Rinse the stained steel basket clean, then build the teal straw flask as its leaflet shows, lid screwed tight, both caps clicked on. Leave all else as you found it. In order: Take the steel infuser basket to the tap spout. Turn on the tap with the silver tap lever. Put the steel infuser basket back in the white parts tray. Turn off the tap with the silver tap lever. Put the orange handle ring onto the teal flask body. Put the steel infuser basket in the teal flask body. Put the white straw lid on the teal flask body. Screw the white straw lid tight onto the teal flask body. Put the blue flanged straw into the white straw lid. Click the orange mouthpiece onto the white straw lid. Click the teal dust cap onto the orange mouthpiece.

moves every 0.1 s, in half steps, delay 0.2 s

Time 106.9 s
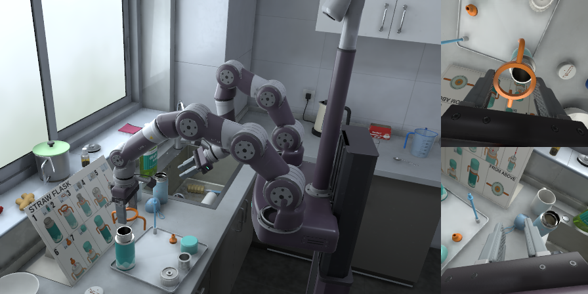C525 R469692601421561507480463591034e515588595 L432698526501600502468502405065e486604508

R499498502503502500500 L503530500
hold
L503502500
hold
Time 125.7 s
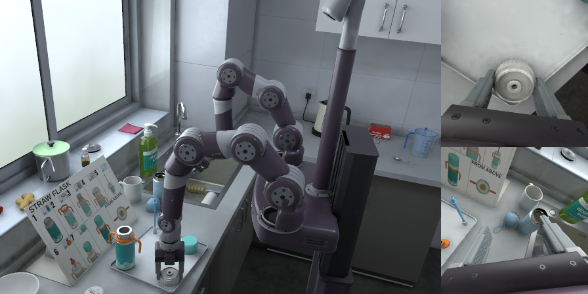C525 R467691602423562516486460590081e514588591 L471743509500600500599500510064e488617504

R507526409496510505500 L501410498500476500500
R506528403494510508500 L500404500500468500500
R509528403495510511500 L497402500500466497500
R506526403495508514500 L485406507500464497500
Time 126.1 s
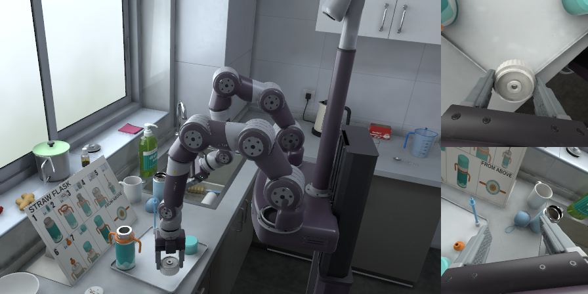C525 R468698582422559519495463593081e509595570 L471724509499600500596501526064e494601503

R501526404494508515500 L465414514498460499500
R494528406493508517500 L443432523500460500500
R484528407491510519500 L426452530500464500500
R476528408490510520500 L415470535500466500500
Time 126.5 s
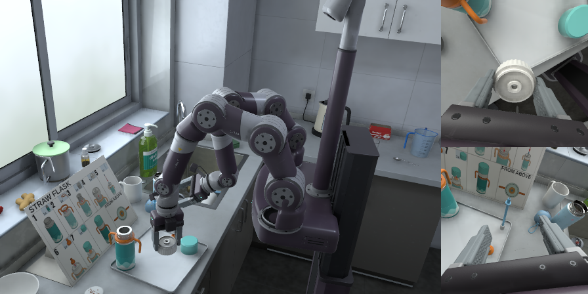C525 R468704561417551523505467594081e513606545 L464706511500600500585500552064e500590502

R466526411489512522500 L410478535500468500500
R461524414488512523500 L412482535502468501500
R458524415487512525500 L412484535500468503500
R457524416486512527500 L425486532500474503500
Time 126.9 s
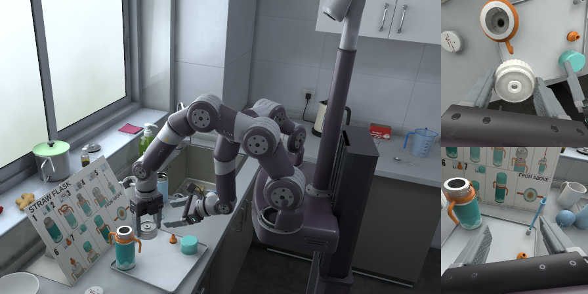C525 R462709544413541527518475595081e517620530 L447701518501600500572499570064e493596505

R454524417484510528500 L443488523500480503500
R452522423484508528500 L467492515499486502500
R451522435486506527500 L487494508
R454520459489504519500
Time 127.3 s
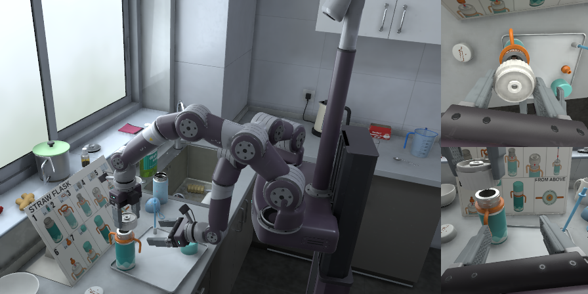C525 R452715525409526532530490595081e520638522 L432698523500600500557500582064e487603507

R458514489
R470508508498498503500
hold
hold
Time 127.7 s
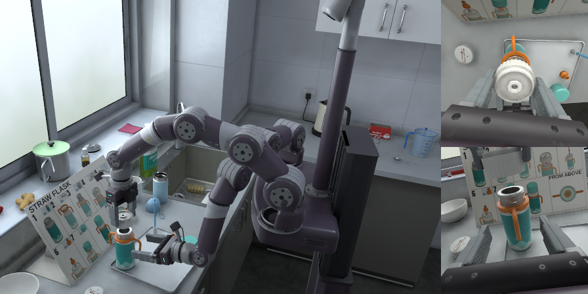C525 R442719518408518534535500594081e518650523 L431698524500600500556500583064e487603508

hold
hold
hold
R499498504
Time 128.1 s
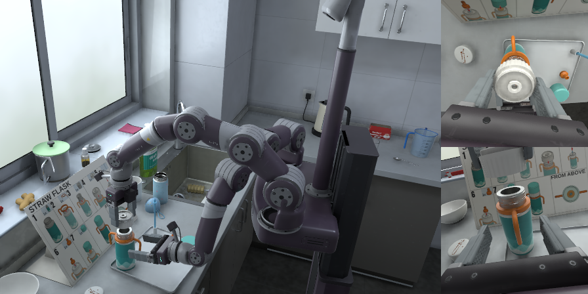C525 R441720518407517533534500594081e518650523 L431698524500600500556500583064e487603508

R501498506 L502498504
hold
hold
R502496501
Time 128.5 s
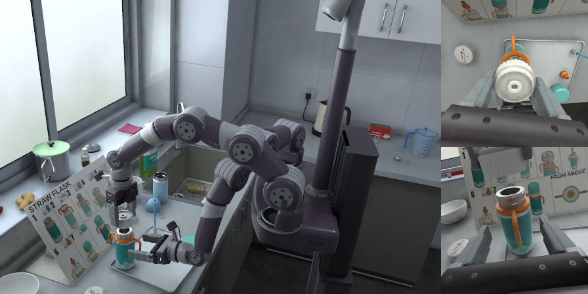C525 R441720519407517533534500594081e518650524 L431698524500600499556500583064e487603508

hold
R498498503
R480506510
R463514517
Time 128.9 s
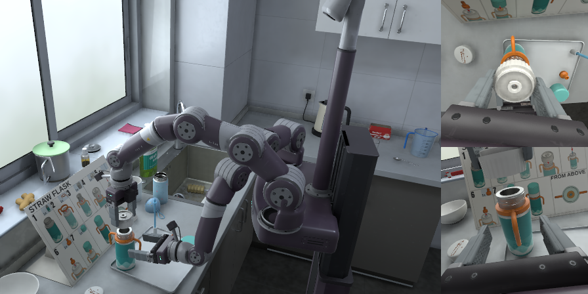C525 R441719519407517533534500594081e518650524 L431698524500600500556500583064e487603508

R457514521
R459508519
R464506516500498500500
R470504510
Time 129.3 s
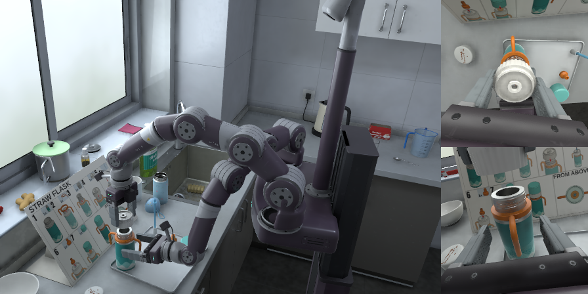C525 R431722523407517534534500594081e514655529 L431698524500600499556500583064e487603508

R484502508
hold
R502498501
hold
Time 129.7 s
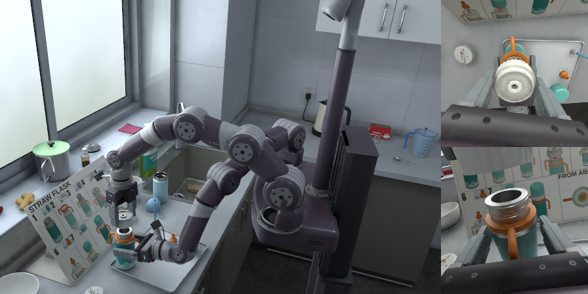C525 R427723524407517533534500594081e512658531 L431698524500600499556500583064e487603508

R502498501500500500460
R503498502500500500460 L503502502
R506498502500500500460 L503510502
R504498501500500500490 L503524502
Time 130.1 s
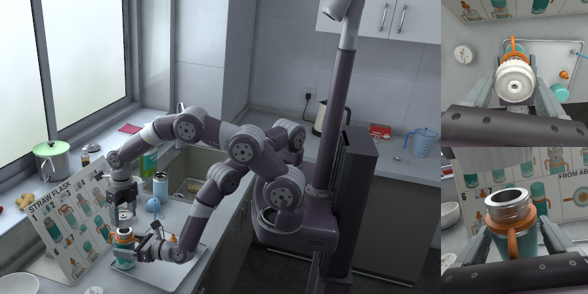C525 R427723524407517533533500594065e512658531 L431698524500600500556500583064e487604508

R504498501500500500490 L503534502
R502498501500500500490 L502532501502500501500
R502498501 L503526500
L504518501
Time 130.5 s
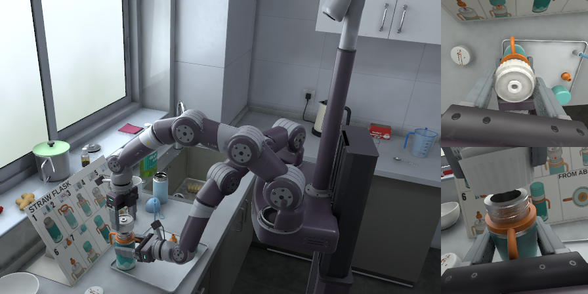C525 R427723524407517533533500594065e512658531 L431705524500600500556500583064e485608508

L503514502
L502510501
L502504501
hold
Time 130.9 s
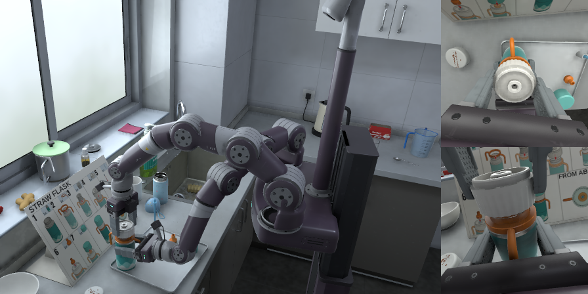C525 R427723524407517533533500594065e512658531 L431709524500600500556500583064e484610508

hold
hold
hold
hold
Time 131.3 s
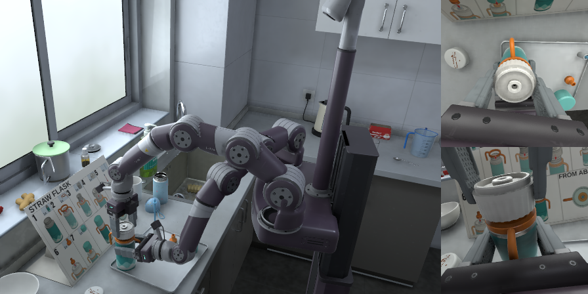C525 R427723524407517533533500594065e512658531 L431709524500600500556500583064e484610508

R504498501
hold
hold
L502498501500510500500
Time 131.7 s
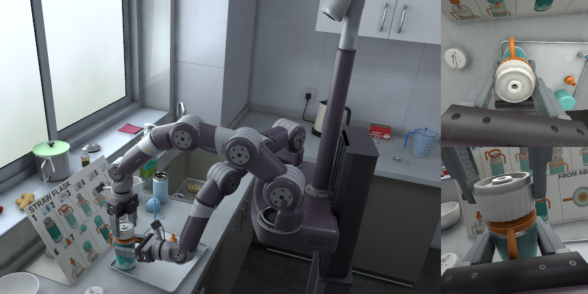C525 R427723524407517533534500594065e512658531 L431709524500600500556500583064e484610508

L502500501500550500500
L500500503500588503500
L500500503500604503500
L500502503502606501500
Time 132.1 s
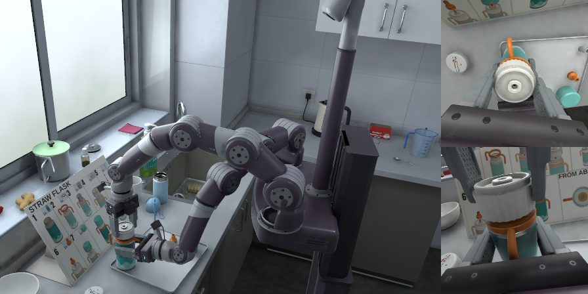C525 R427723524407517533534500594065e512658531 L431709524500600500582500558064e484610508

L500502503502606501500
L500502503500606503500
L500502503500606503500
L500500503500608500500
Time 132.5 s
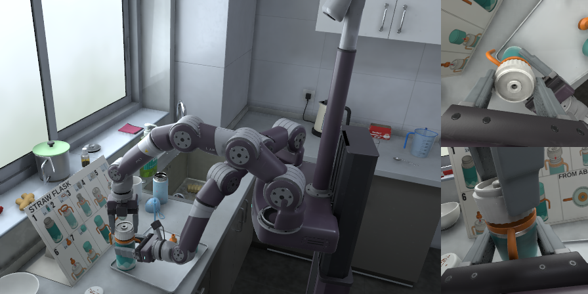C525 R427723524407517533534500594065e512658531 L431709524500600500600500492064e484610508

L500500503500608500500
L500502503502606501500
L502502501502606501500
L500502503502608501500
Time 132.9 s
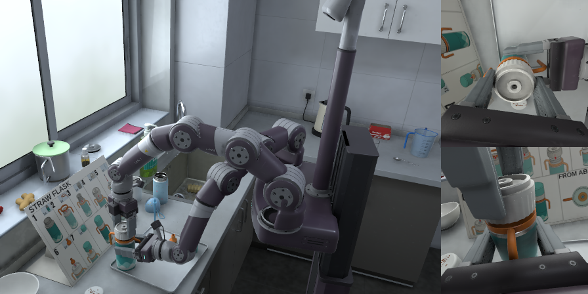C525 R427723524407517533534500594065e512658531 L431710524501600500555499416064e484611508

L500500503502608501500
L500500503502606501500
L500502503502606501500
L502502504502606501500
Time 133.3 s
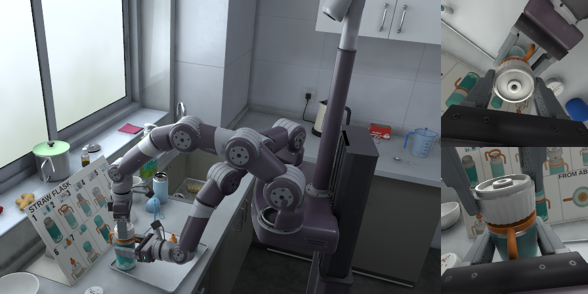C525 R427723524407517533533500594065e512658531 L431710524501600500477500403064e484611508

L503500502502608501500
L502500501502608501500
L500502503500606500500
L500502503500606500500
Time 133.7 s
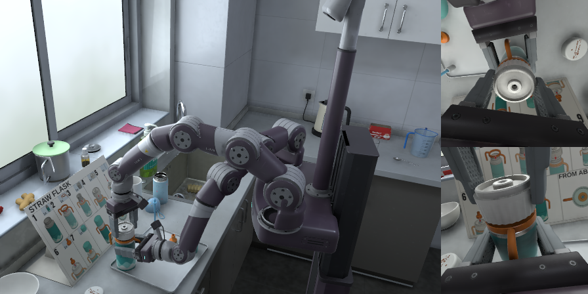C525 R427723524407517533534500594065e512658531 L431710524500600500414500450064e484611508

L502502501502606501500
L502500501502606501500
L502500501499606502500
L500502503499608502500
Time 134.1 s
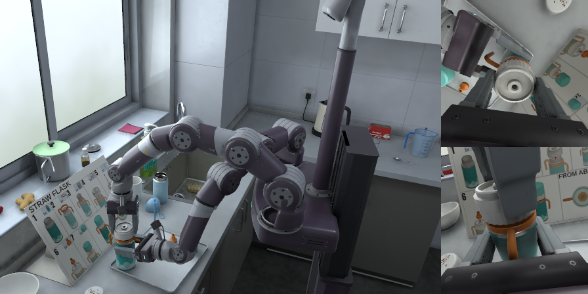C525 R427723524407517533534500594065e512658531 L431710524501600500404500527064e484611508

L500502503502608501500
L502500501502606501500
L502500501500606503500
L500502503500596503500
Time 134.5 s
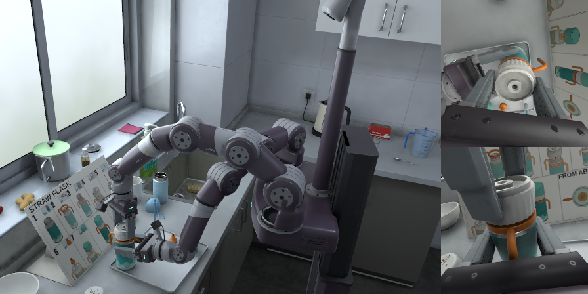C525 R427723524407517533534500594065e512658531 L431710524501600500454500589064e484611508

L500500503500558500500
hold
hold
hold
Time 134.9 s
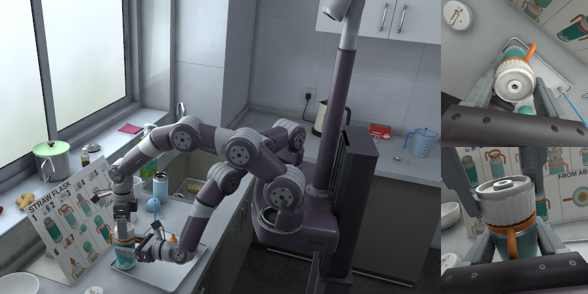C525 R427723524407517533534500594065e512658531 L431710524501600500498500600064e484611508

L502498501500500500514
L502498501499492502500
L503498502499454502500
L503498502500414500500
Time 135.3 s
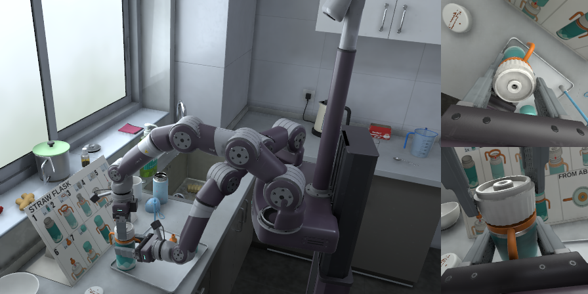C525 R427723524407517533534500594065e512658531 L431710524501600500497500600078e484611508

L503498502500396500500
L502498501500394500500
L502498501500394500500
L502498501500394500500
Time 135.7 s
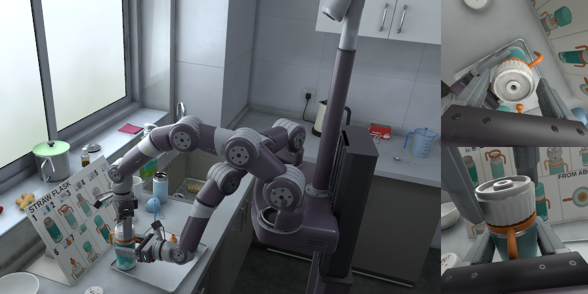C525 R427723524407516533534500594065e512658531 L431710524500600500439500579078e484611508

L504498501497394500500
L504498501498394499500
L503498502500394500500
L502498501500394500500
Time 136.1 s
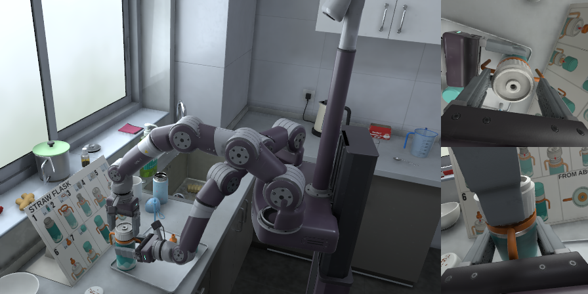C525 R427723524407517533534500594065e512658531 L431710524500600500401500511078e484611508

L502498501500394500500
L502496501500394500500
L503496502498392499500
L503498502498392499500
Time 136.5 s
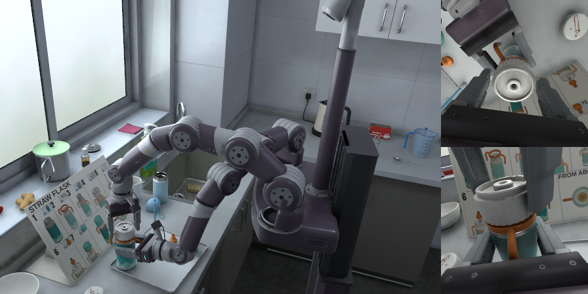C525 R427723524407517533534500594065e512658531 L431710524500600500430500428078e484611508

L503500502500394500500
L504498501500394500500
L503498500500394500500
L502498501499394502500
